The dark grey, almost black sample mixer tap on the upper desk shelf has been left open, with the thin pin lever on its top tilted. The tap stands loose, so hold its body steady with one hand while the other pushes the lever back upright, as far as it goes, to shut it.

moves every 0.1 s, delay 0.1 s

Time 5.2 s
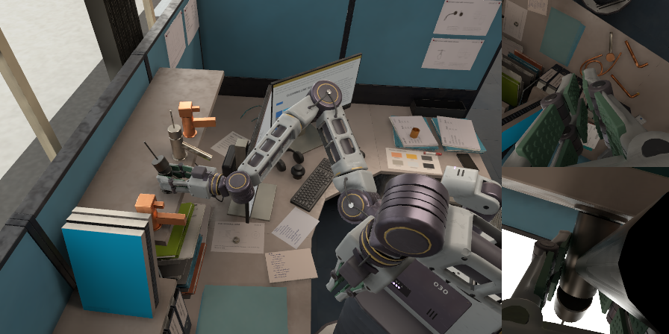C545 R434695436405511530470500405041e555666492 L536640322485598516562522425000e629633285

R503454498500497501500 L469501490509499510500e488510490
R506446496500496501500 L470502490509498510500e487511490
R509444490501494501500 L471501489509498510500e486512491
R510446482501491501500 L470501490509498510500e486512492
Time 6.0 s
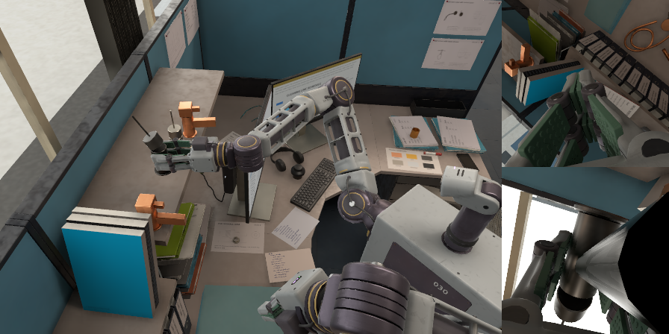C545 R439660422401511508492500400041e564663493 L506642313459583539555556439000e619642277

R520492450500483501500 L469501491509498510500
R521497449500483501500 L470501492509498510500
R520502450500484500500 L470501493509498510500
R520505449500484500500 L470502495509499510500
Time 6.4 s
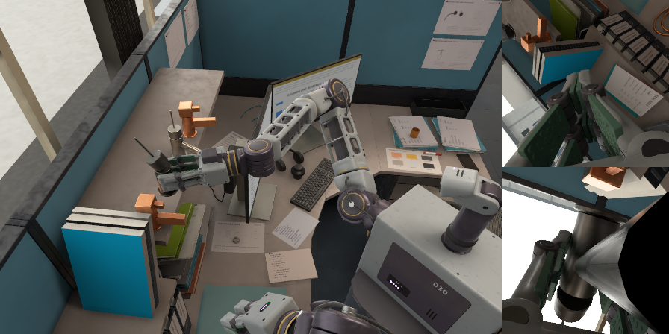C545 R447658401402510484516500401041e561664493 L492644309448571548549571449000e613648274

R520507448500484500500 L470502497510499510500e482516500
R520508450499484500500 L471502498510498509500
R520509450499484500500 L472502500509498509500
R520510451500484501500 L473502504509498510500
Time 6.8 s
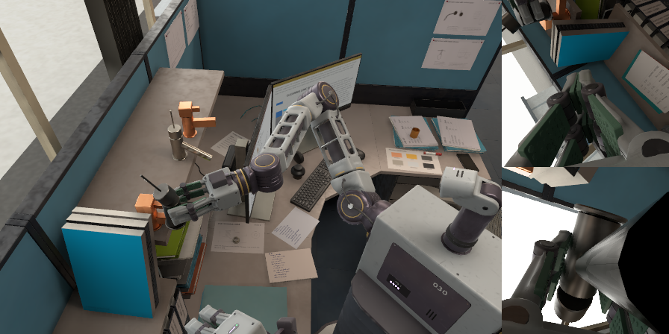C545 R453662381407511464536500407041e552667492 L479645308440558555541582459000e606655273

R520512451500484501500 L474502506509498510500
R521512451500484500500 L475502508509498510500
R520512452500484500500e473500485 L476503511509498509500
R520512453500485500500e478492482 L479503514509498509500
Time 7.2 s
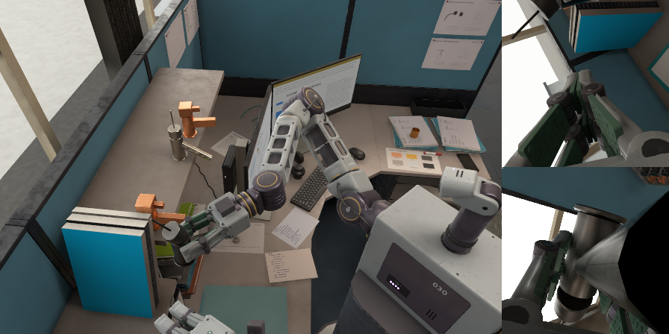C545 R462668358419511442558500419041e541669488 L465647311431540560529592472000e600662273

R518512457500486500500e479492481 L482502515508498508500
R517511461500487500500e479495482 L486503516507499507500
R514508469499489500500e482497484 L489502515506499506500
R512506477499492500500e486498486 L492502513504499505500
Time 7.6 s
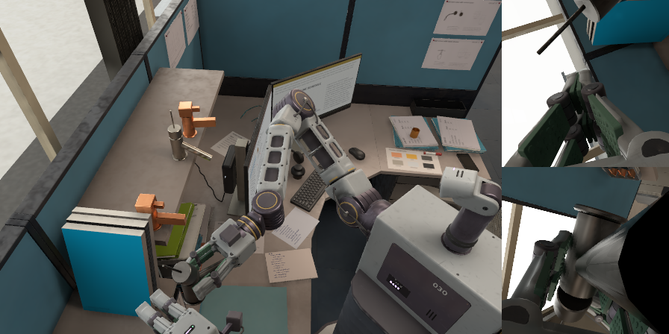C545 R468674339432511428573500432041e532666480 L456649317426525563519597483000e595668274

R508502487500495500500e491499491 L497500509502499503500
R505499496e495499495
Re497499497 L504497500501500501500
hold
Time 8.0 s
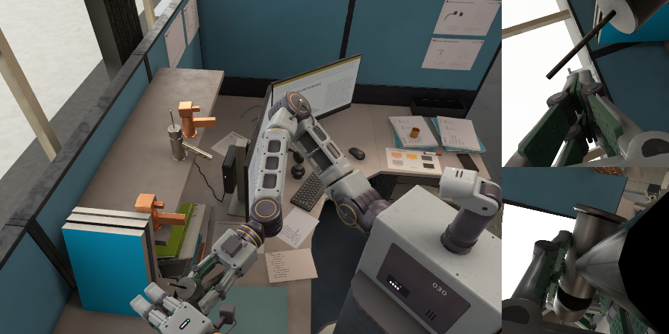C545 R470675335437511423577500436041e529666477 L453649320425521562516598486000e593670274

hold
hold
hold
L504498501
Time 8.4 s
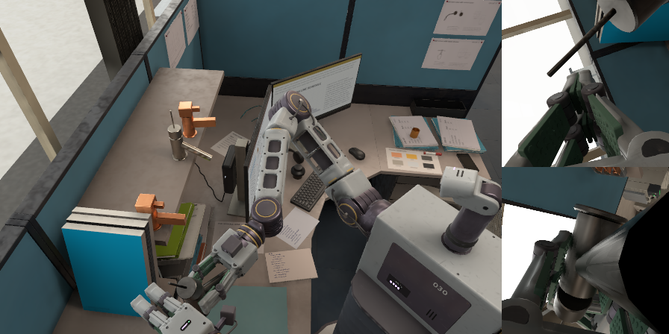C545 R470676335436511424577500436041e529666477 L454649319425520563516598487000e593670274

L506497501
hold
hold
hold
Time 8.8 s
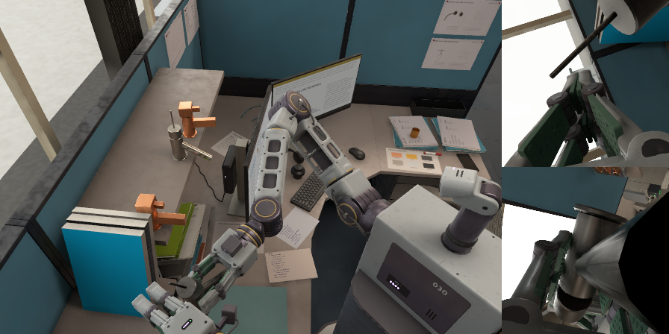C545 R470676335436511424577500436041e529666477 L454649320425520563516598487000e594670273

hold
L508499505
L513500510
L516499512
L516499512
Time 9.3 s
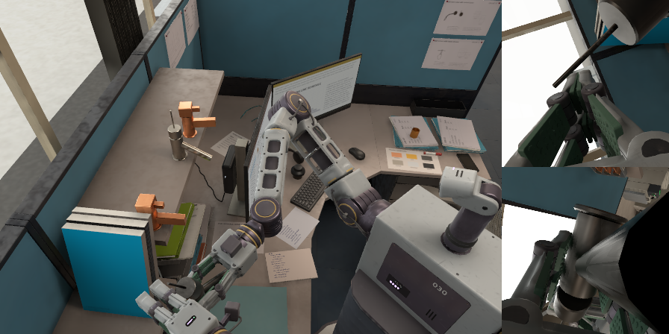C545 R470676335436511424577500436041e529666477 L456650322425520563516598487000e595669271

L516500513
L514501513
L512500510
L510500508
